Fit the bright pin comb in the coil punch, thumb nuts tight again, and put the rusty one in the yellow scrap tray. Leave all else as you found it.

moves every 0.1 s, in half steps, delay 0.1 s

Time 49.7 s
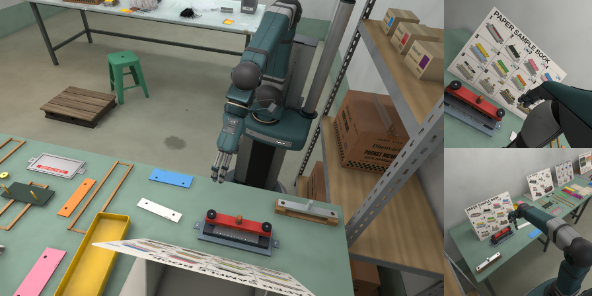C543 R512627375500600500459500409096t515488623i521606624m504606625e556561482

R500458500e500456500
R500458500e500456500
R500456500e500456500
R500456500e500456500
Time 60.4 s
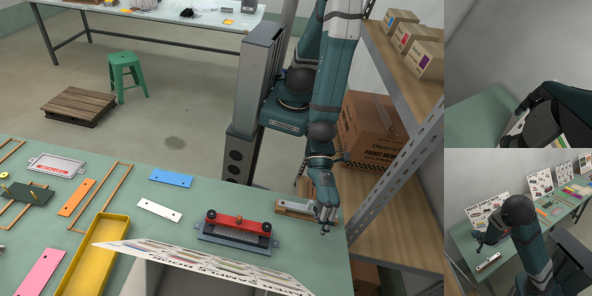C543 R575646340498594466495466406026t515518625i515575626m506544574e576531432

R497500499 B499501509
B496501503
B487501502
R498500501 B477501505
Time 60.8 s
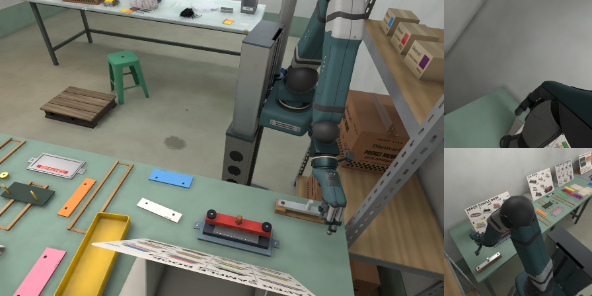C543 R574646341498594466496466406026t515518625i515575626m506544574e575531433

B467500511
B459500516
B450499517
B443499518
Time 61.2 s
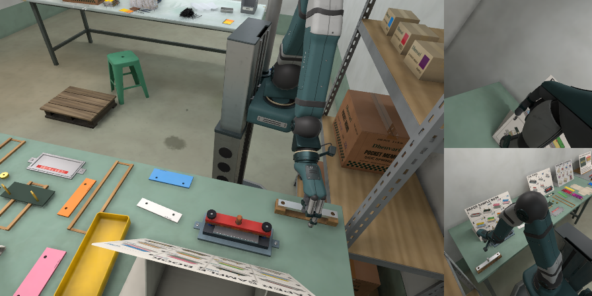C543 R561646347499594466497466406026t515518625i515575626m506544574e560531439

B438499518
B433498518
B430498519
B428498518
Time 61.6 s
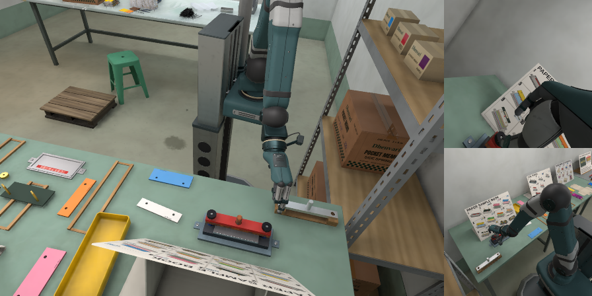C543 R541646357500594466502466406026t515518625i515575626m506544574e536531448

B429498517
B430498517
B433498514
B438498512
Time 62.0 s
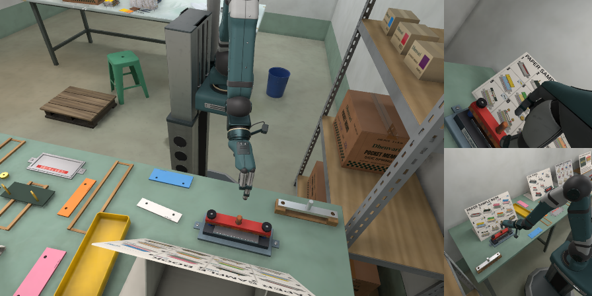C543 R519646367502594466506466406026t515518625i515575626m506544574e509531458

B443498511
B450498509
B459499506
B468499503
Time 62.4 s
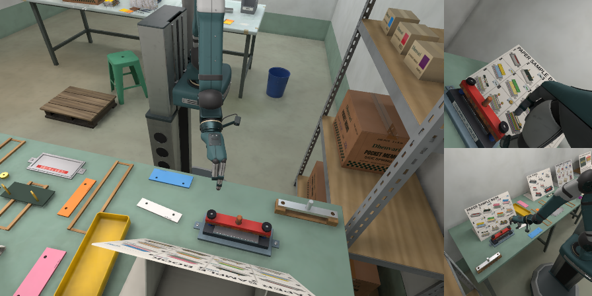C543 R502646373503594466509466406026t515518625i515575626m506544574e490531463

B477499503
B487499502
hold
hold
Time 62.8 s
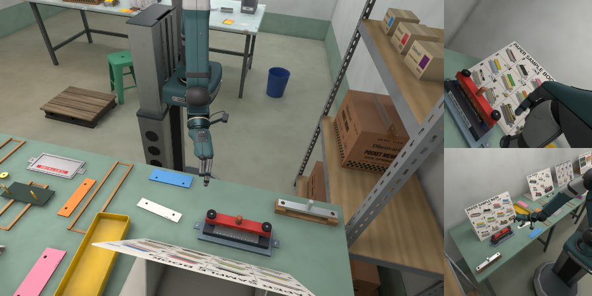C543 R497646374504594466510466407026t515518625i515575626m506544574e484531465

hold
hold
R498508486507500501500t500506500i500494500 B500500500
R501516469516500501500t500507500
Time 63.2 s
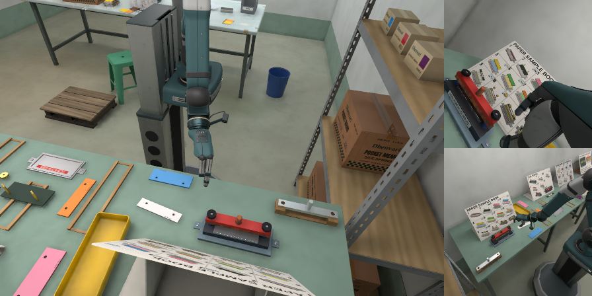C543 R497647373503595469510469405022t515521625i515572626m506544574e484532464

R501526453525502502500i500494500
R497530446529502502500t501513497i502487497m500500499
R497532442532502503500t500501499i500498499m500500501
R498532444530500504500i499502500m500500501
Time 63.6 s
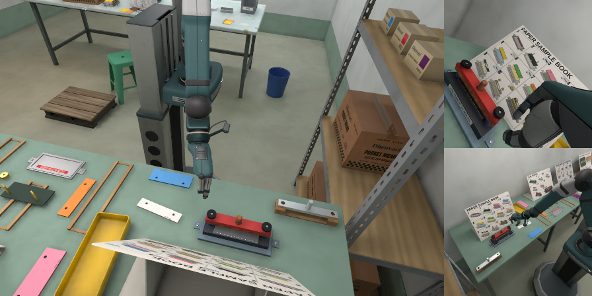C543 R497653363501599488509487401008t516530623i516563624m506543574e485537454

R497534455523500503500t499495501
R497538470514500502500
R500536487506500499500
R501532497
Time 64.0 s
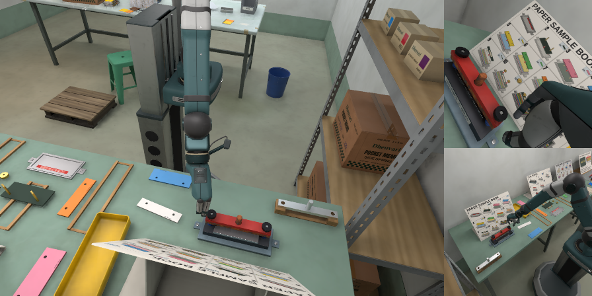C543 R496661357500600500509500400015t515525624i515567625m506544575e485543445

R499520507500500500500
R501508513
R519500513500496500500
R540498510500492500500
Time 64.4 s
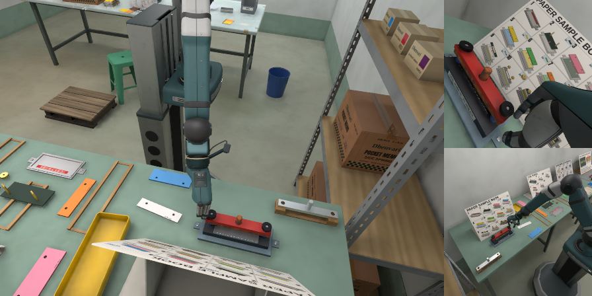C543 R497663359500600500510500400015t515525624i515567625m506544575e486544444

R553500506500490500500
R568500500500488500500i501500500
R560502477500490500500i502491499
R528500452500496500500i502487499
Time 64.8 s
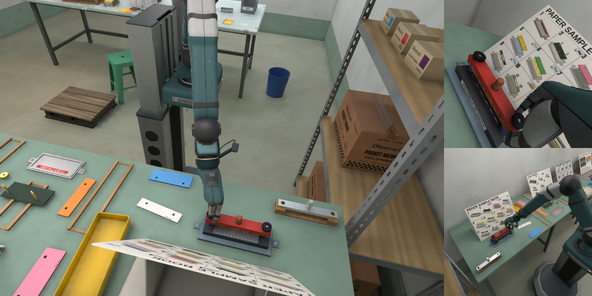C543 R507663356500600500516500401017t515525624i515571625m506543575e489545443

R490500454500504500500i501490499
R464500475500508500500i500498500
R449500490498510501500t497504500i500502500
R445500495498510501500t491506499
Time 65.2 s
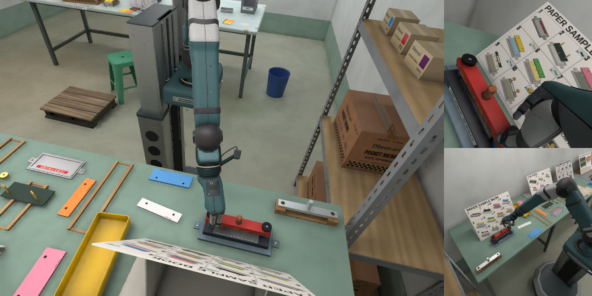C543 R502663352500600501512501401024t524516625i515566625m506543575e487547440

R456498520t489512498
R482500552t494512498
R515498552500496500500t499503500
R540498526500492500500t502499500
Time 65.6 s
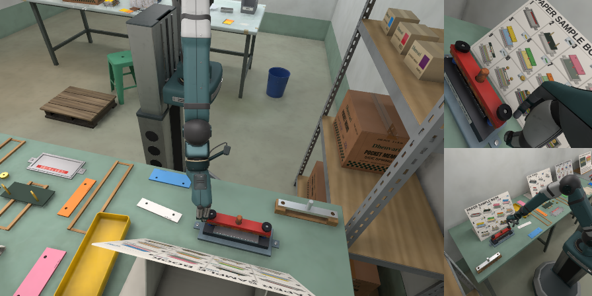C543 R498663359500600500510500401014t513528624i514570625m506544575e486544444

R552502507500490500500
R560502501500488500500
R550500479i502488499
R524500452t500499501i502487499
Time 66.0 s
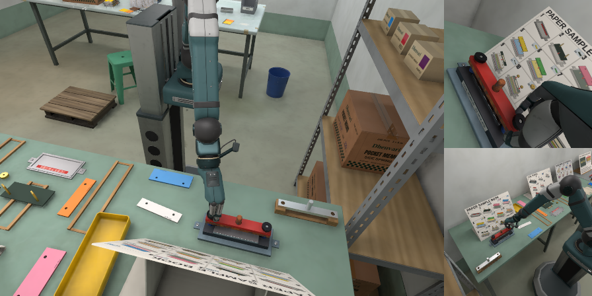C543 R507663358500600499516499401016t515526624i515571626m506543575e489545444

R489502452502504499500i500495500
R462500474500508500500i499500500
R448498491498510501500i500502500
R446500496498510501500t490506499i500502500
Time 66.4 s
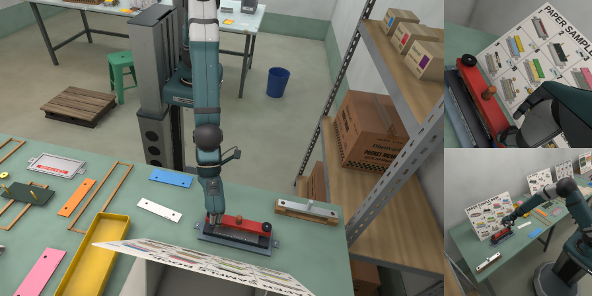C543 R500663352500600500511500401024t521516626i515567625m506544575e487547441

R456500520t489512498
R481500550500502500500t494512497
R514498551500496500500t500502499
R538498526500492500500t502498500
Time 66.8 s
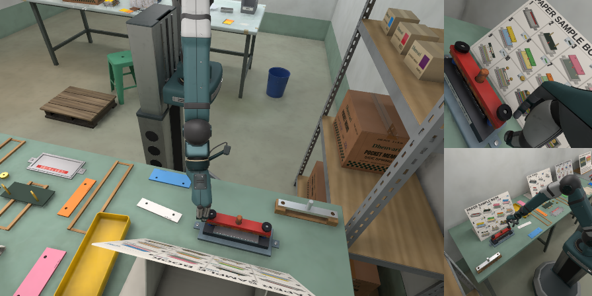C543 R498662359500600500509500400012t513529623i515568625m506544575e486544445

R550502508500490500500t502497501
R560502501500488500500i501494499
R550502479i502488499
R524500452i502486498
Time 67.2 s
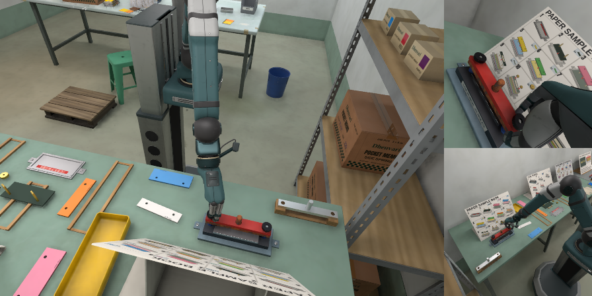C543 R507663358500600499516499401016t515526624i515570626m506543575e489545444

R489500452502504499500i501496499
R462500474502508499500i500501500
R449498490500510500500
R444500497498510501500t490506499
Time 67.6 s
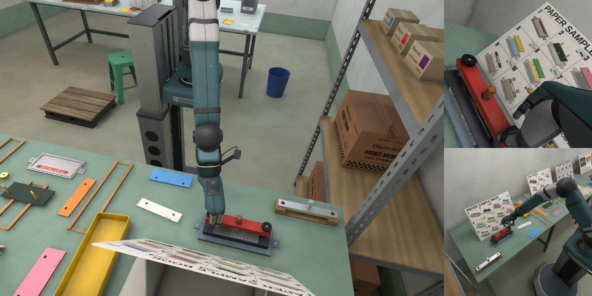C543 R502663352500600501511501401024t524517625i516567625m506544575e487547441

R455500527t489512498
R481500559t495511498
R516498545500496500500t500502500
R542498505500492500500t502499500
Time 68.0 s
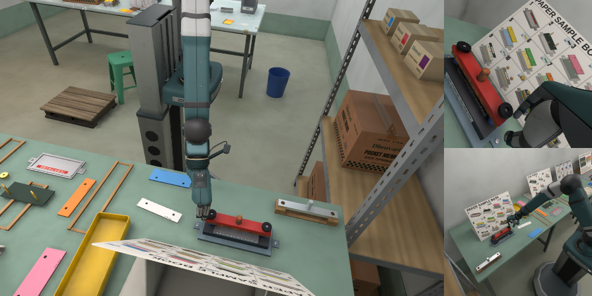C543 R498662359500600500509500400013t513528624i515568625m506544575e486543445

R550502499500490500500t502498501
R557502518501488502500
R545500488i502492499
R523500441i501488499
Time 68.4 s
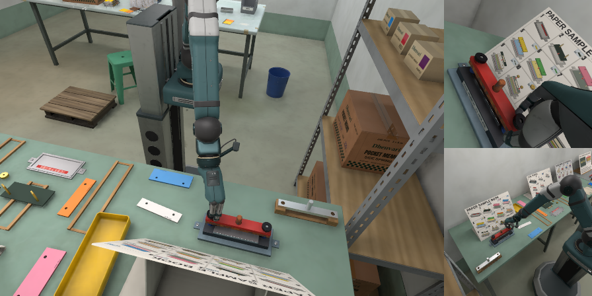C543 R507662356500600500516500401015t515526625i515569625m506543575e489544444

R487502449502504499500i500495500
R461502492500508500500i499500500
R448498497497510499500i500502500
R448498473497510499500t491504499
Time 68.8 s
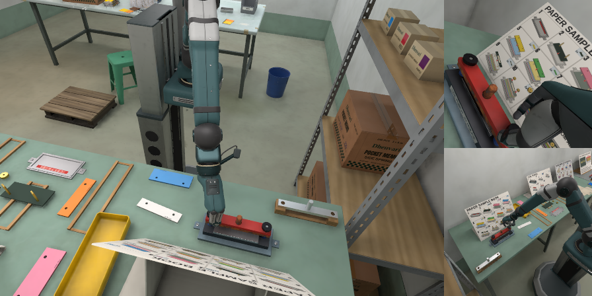C543 R502663353500600500512500401021t522519626i515567625m506544575e487547441

R465500468500506500500t490509498
Rt495511498
Rt500503499
Rt503499500
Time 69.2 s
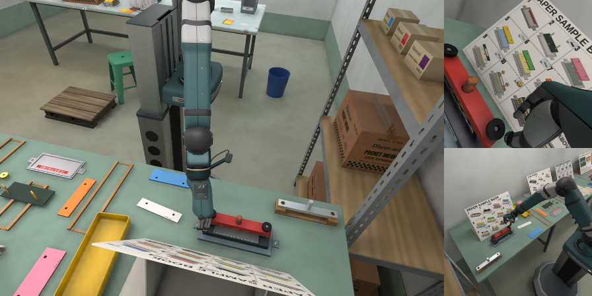C543 R497662349500600500509500400013t512528624i515568625m506544575e486548439

R499500498
hold
hold
R502500499
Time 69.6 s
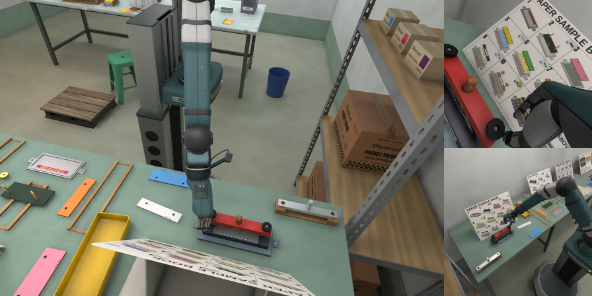C543 R497662349500600500509500400015t515526624i515568625m506544575e486548439

hold
hold
hold
R493498547
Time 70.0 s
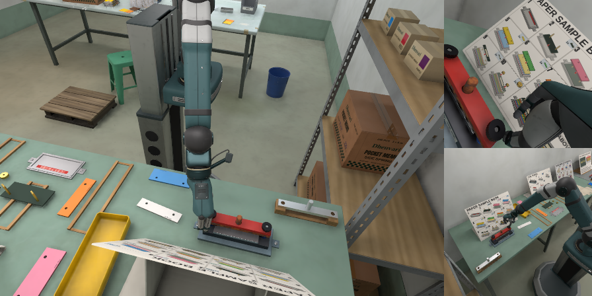C543 R498663348500600500509500400015t515526624i515568625m506544575e486548439

R492498583
R513498558500496500500
R541500508500492500500
R553502500502490499500
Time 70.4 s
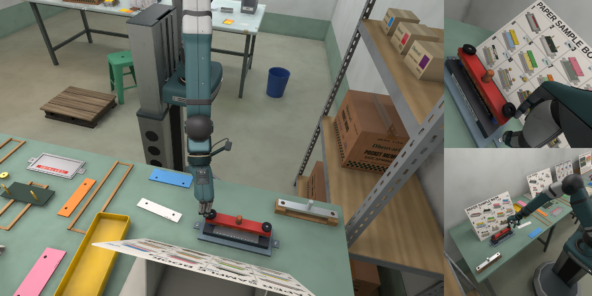C543 R499662358500600499511499401017t515526624i514572626m506544575e486544444

R557502518502488499500i501496499
R542500487i502492499
R523500439500498500500i501489499
R489502448502504499500i500496500
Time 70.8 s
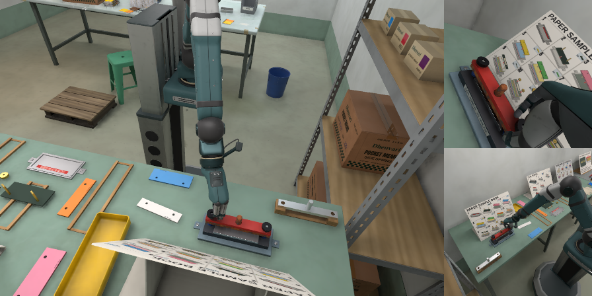C543 R508662354500600500516500401014t515526624i516567625m506543575e490546442

R462502493500508500500i499500500
R447496500498510501500
R446498483498510501500t490502500i500501500
R459500512t489508499
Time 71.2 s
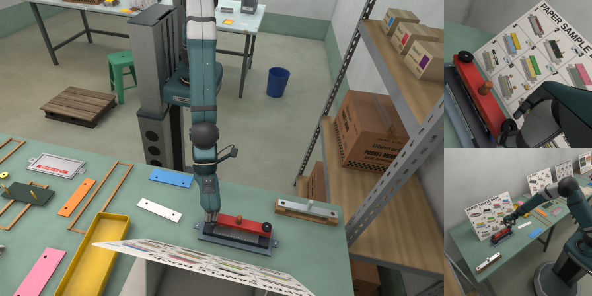C543 R499662351500600500510500400022t517518625i515567625m506544575e486547441

R482500561t494510499
R514496555500496500500t500503500
R542498509500492500500t503500500
R552504498502490499500t503499500
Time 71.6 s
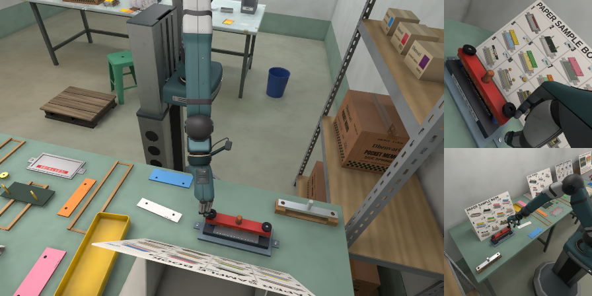C543 R499662358500600499511499401016t513527624i514571626m506544575e486544444

R557502518501488502500t502499500
R543498489i502493499
R523500439i501489499
R489504448502504499500i500496499
